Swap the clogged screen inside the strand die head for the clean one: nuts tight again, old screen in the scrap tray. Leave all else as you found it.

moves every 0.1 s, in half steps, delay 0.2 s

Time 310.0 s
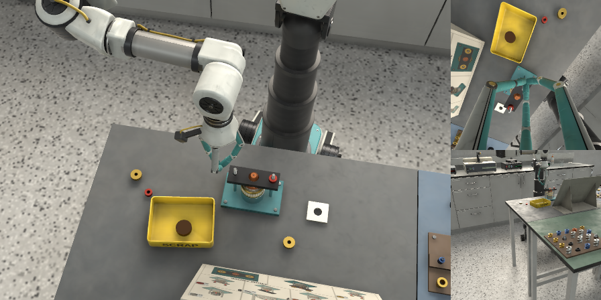C562 R498783390500600499518501598000t500495700i506503700m495503700e420710437

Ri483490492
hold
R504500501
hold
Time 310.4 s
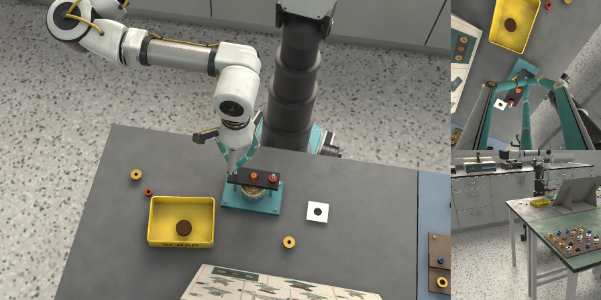C562 R502786391500600499518500598000t500496699i505503699m496503700e422712435

hold
R490484500t500511496i487492494m514491493
R473472501t500498498i498498497m502498496
R439470500t500485500i511506500m489505499
R409480500t500481500i515508500m484508500
R386496501
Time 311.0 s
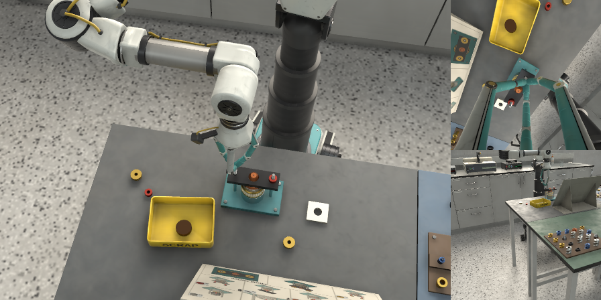C562 R500783391500600499518501598000t500494698i505503698m495503698e420710438

R374512498
R370528500
R372542500
R376556499
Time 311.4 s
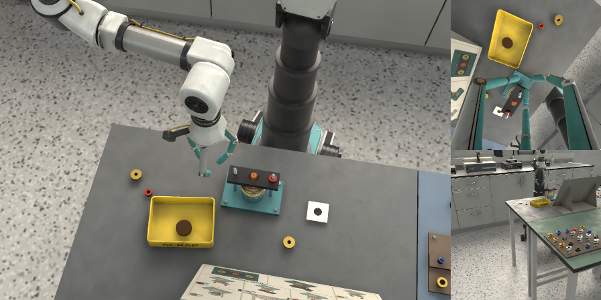C562 R482783390501600499518500598033t500477699i520511699m480511699e411706451

R382566500
R391578499
R403590499e487504549
R419602500
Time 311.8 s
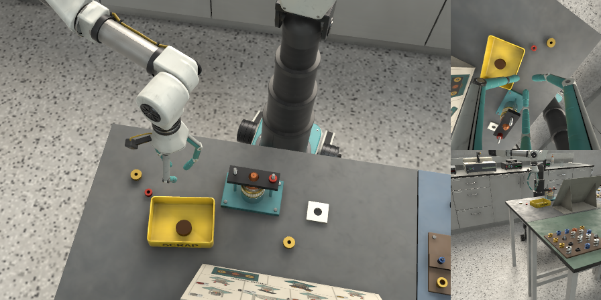C562 R463792390501600500518500598034t500477699i520511699m480511699e407705463

R435606499
R457596501
R477578502
R491550503
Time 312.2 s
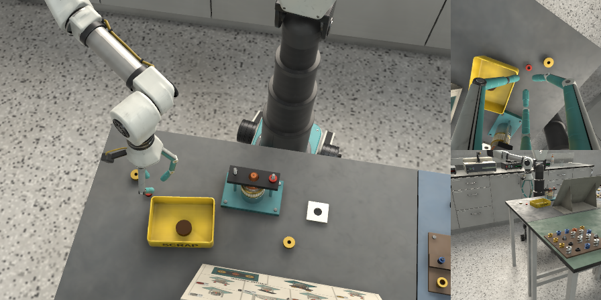C562 R450808390501600500518500598034t500477699i520511699m480511699e407708466

R500528500
hold
R502502500
hold
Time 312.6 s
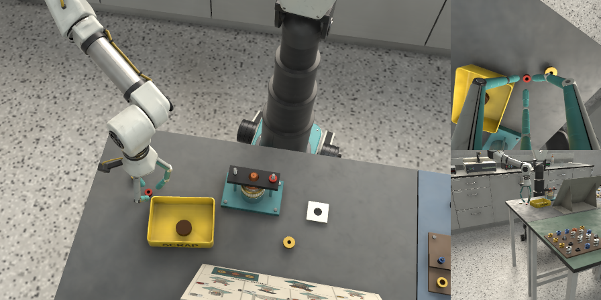C562 R447817390501600500518500598034t500477699i520511699m480511699e408711466

hold
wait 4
R499502504
R497508504
R497514504
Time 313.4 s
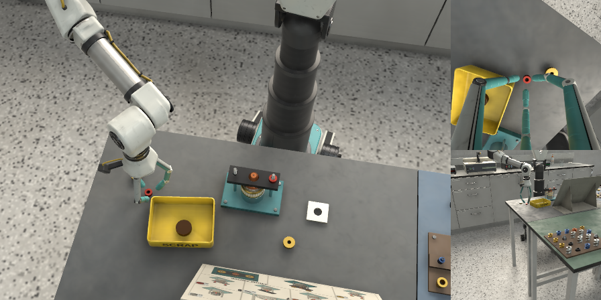C562 R447817390500600499518501598034t500477699i520511699m480511699e408711466

R500516502
R502514502
R502512502
hold
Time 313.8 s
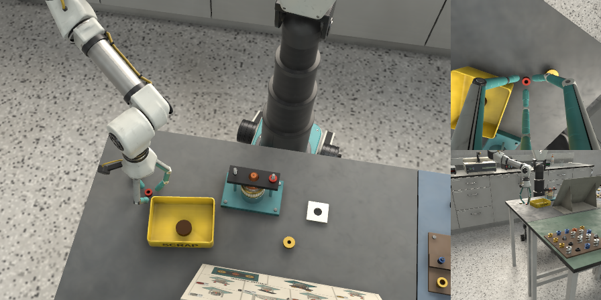C562 R447820390500600499518500598034t500477699i520511699m480511699e408712466

hold
hold
Rt500504500i496498500m504498500
hold
hold
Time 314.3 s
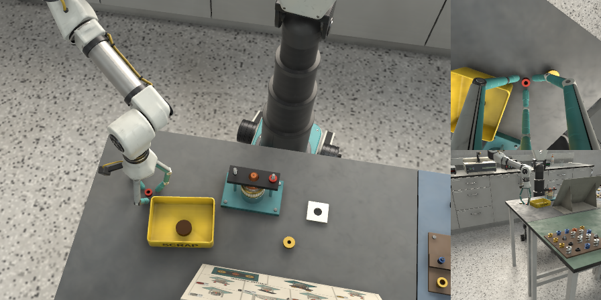C562 R447821390500600499518500598033t500477699i519511699m480511699e408712466

Rt500504500i497498500m504498500
Ri497498500
Rt500504500i497498500m504498500
Rt500504500i497498500m504498500
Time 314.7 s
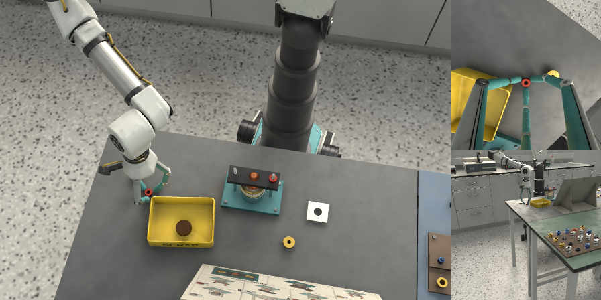C562 R447821390500600499518500598021t500483699i515508699m485509699e408712466

Ri497498500
Rt500499500i501501500m504498500
Rt500503499i496498499m504497499
Rt500507498i491495497m509495497
Rt500512496i485492495m512493495
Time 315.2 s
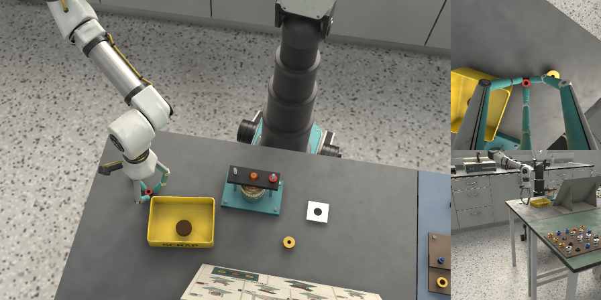C562 R447821390500600499518500598018t500484699i514508699m488507699e408712466

hold
Rt500510497i487491495
Rt500509497i488491495
hold
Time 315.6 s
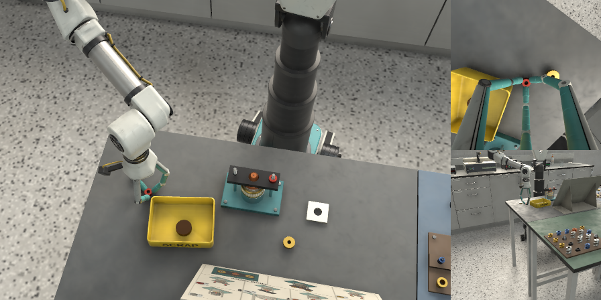C562 R446821390500600499518500598015t500487699i513508699m489507699e408712466

R504496501
R504492501
R504486501
R502482500
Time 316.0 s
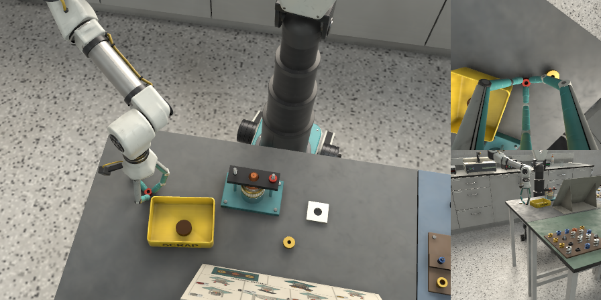C562 R447821390500600500518500598015t500486699i513508699m489507699e408712466

R502482502
R502486502
hold
hold
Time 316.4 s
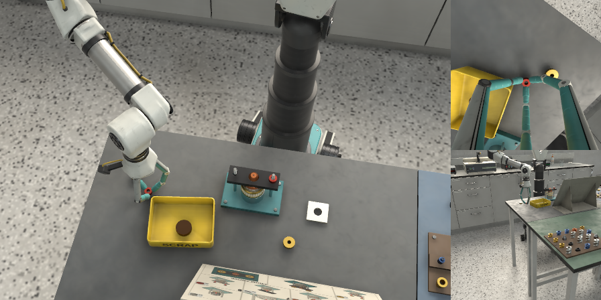C562 R447818390500600499518501598015t500486699i513508699m489507699e408711466

hold
hold
R507482507t500508498i489492496m510494496
R512466514t500507498i490492496
R525444521i491492496m509495496
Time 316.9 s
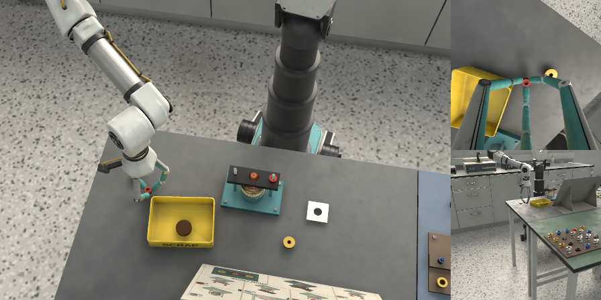C562 R447818390500600499518500598015t500486699i513508699m489507699e408711467

R537430521t500507498i491493496m508496497
R552420517
R563418513t500506498m507496498
R572420508i491494497
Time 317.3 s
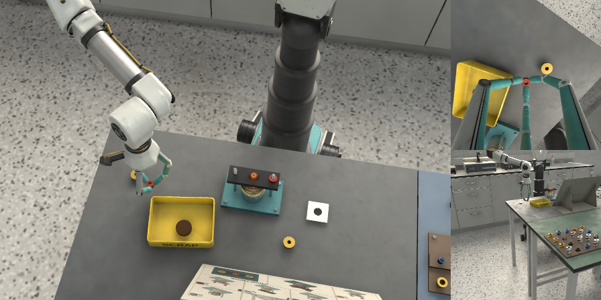C562 R450810393500600499518501598015t500486699i514507699m490507699e406708469

R576422505
R581426502m507495497
R584430498e508488457
R588434497
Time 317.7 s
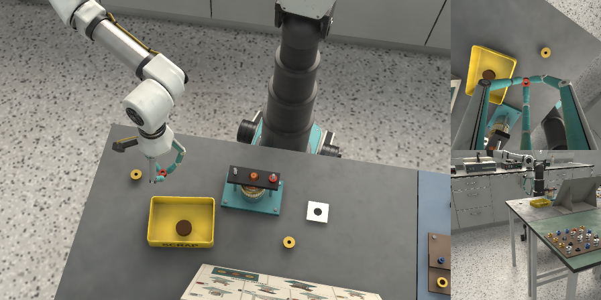C562 R461798394500600499518501598016t500486699i514507699m489507699e407706465

R590438495m506496497
R593444492
R597450492
R599458491
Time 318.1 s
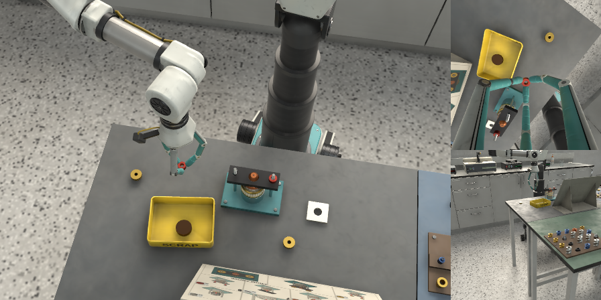C562 R474788393500600499518501598016t500485699i513507699m489506699e409706455

R603466492
R601484491
R595500492
R578518497
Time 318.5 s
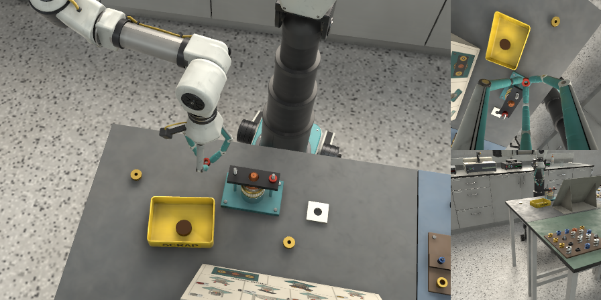C562 R489781392500600499518501598016t500485699i513507699m489506698e416708443

R557526500
R534522502
R518514503
hold
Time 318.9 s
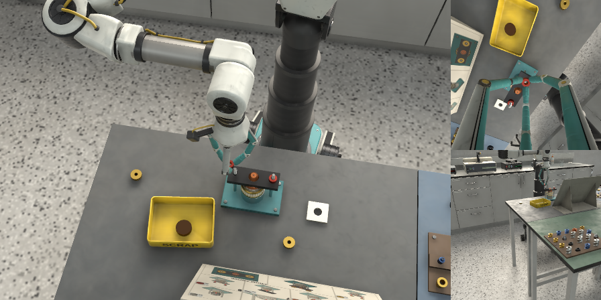C562 R501784391500600500518500598016t500485699i513507699m489506698e422712435

Ri491494496m505496498
hold
hold
R504502501
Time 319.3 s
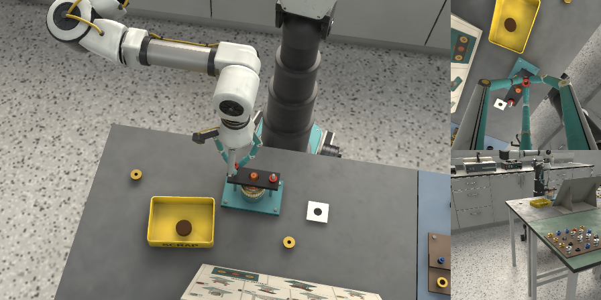C562 R502785391500600499518500598016t500485699i513507699m489506698e422713435

R504504501
R506506501
R504506501
R504508501
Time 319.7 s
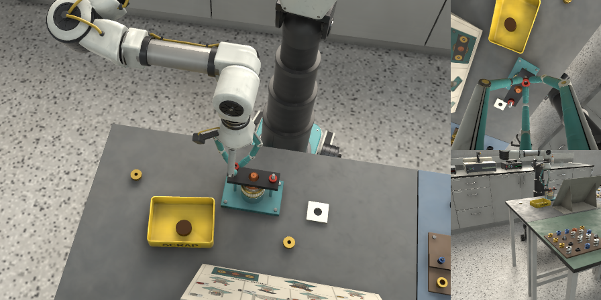C562 R502786391500600499518500598016t500485699i513507699m488506698e422713435

R504508501i492493497m506498499
R504510501
R502512500
R502514500
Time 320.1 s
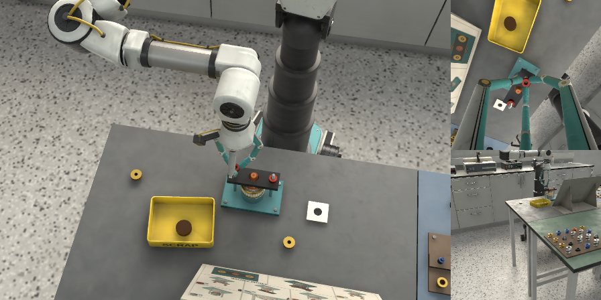C562 R503787391500600500518500598016t500485699i513507699m488506699e423714435

R502518502
R502520502
R504520503
R504516501
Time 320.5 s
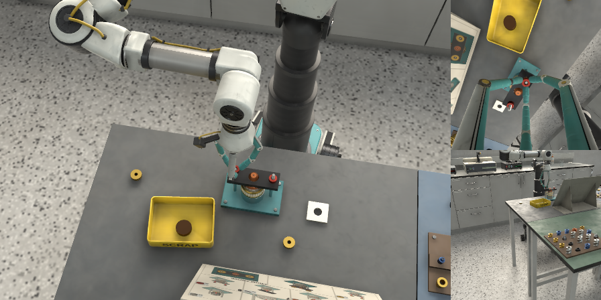C562 R502790391500600499518500598016t500486699i513507699m489507699e423715436

R504514501
R502510500
Rm505496498
R502502500
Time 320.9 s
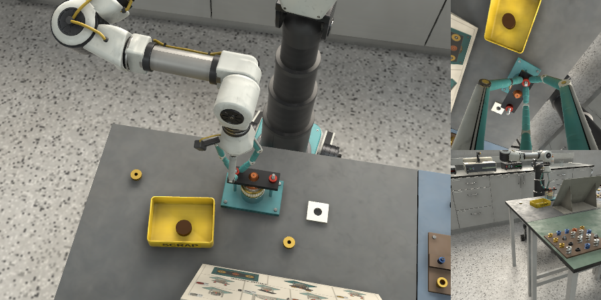C562 R503793391500600500518500598016t500486699i513507699m489507699e423717436

hold
hold
hold
Rt500505499i494495498m504497499
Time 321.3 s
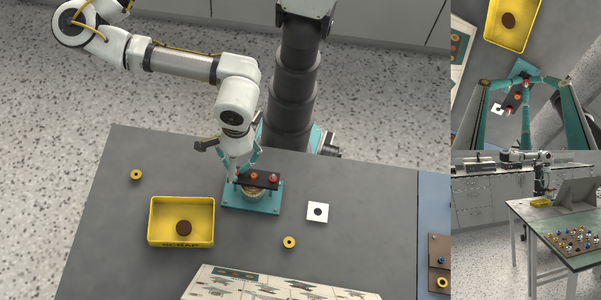C562 R503794391500600499518500598016t500486699i513507699m489507699e423717436

Rt500502499i498498499m501499499
Rt500499500i501500500m499500500
Rt500499500i501501500m499501500
Rt500498500i502501500m498501500
Rt500497500i502501500m497501500
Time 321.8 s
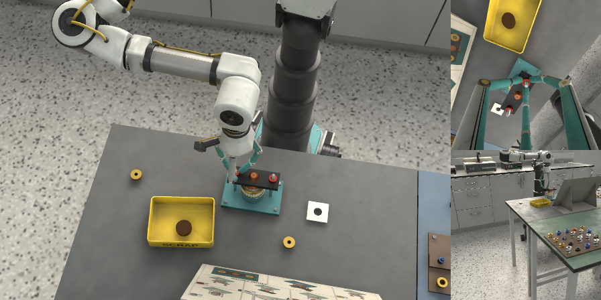C562 R503794391500600499518500598018t500484699i514508699m488507699e423717436

Rt500495500i505502500m493504500
Ri506503500
Rt500497501i506504501m494504501
Ri504503501
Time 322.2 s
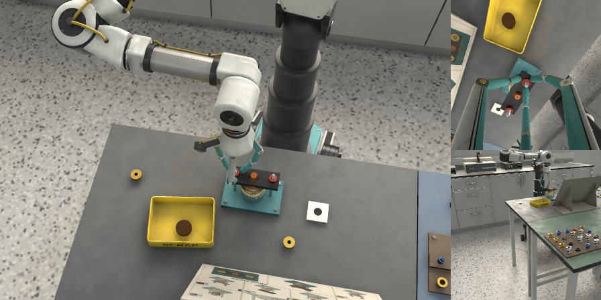C562 R503794391500600499518500598029t500479699i518510699m482510699e423717436

R504494503t500499500i503502501
R504466503i499499500
R500438502t500497500i500500499m496503501
R481424505500498500500t500494500i503502500m495503500
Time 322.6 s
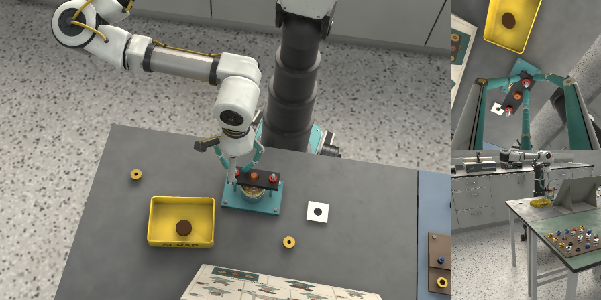C562 R503793391500600500518500598035t500478699i522513700m479512700e423716436

R456430509500496500500i503502500m497502500
R420452517500494500500
R389474521500492500500t500499500
R370496526502492500500
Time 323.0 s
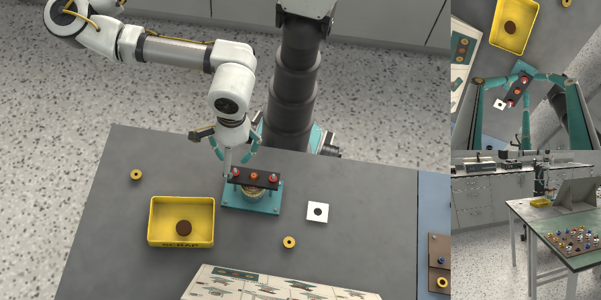C562 R497782392501600499516501599043t500472699i524514699m475515700e418710440

R359512526502492500500
R359526526500492500500
R359538526500490500500
R363550527500490502500
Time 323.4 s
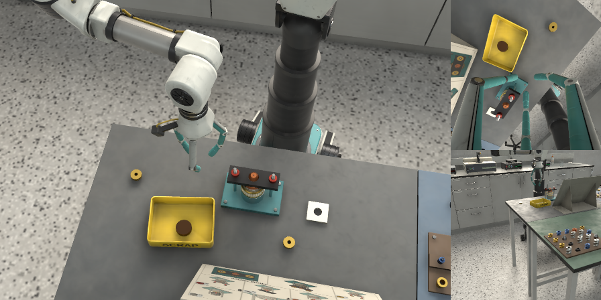C562 R476783395501600500512500599044t500472699i524514699m475515700e408704458

R368560526500490502500e472474601
R376572523500492502500
R382582522500492502500
R397598519500492502500
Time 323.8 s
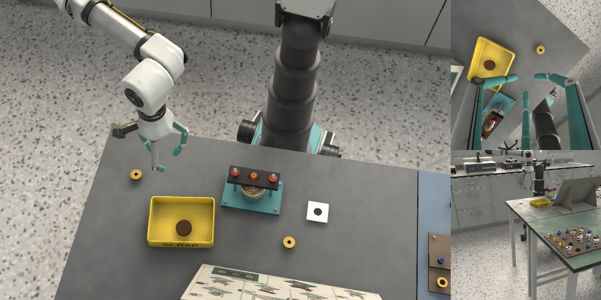C562 R454792399501600500507500600044t500472699i524514699m475515700e403701473

R416606516498492502500
R443602512498492502500
R466586508498494502500
R485556505
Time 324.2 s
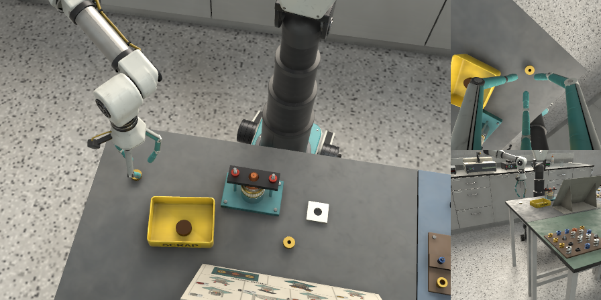C562 R440808402501600500503500600044t500472699i524514699m476515700e403703479

R495530503
hold
R502502500500500500500
hold
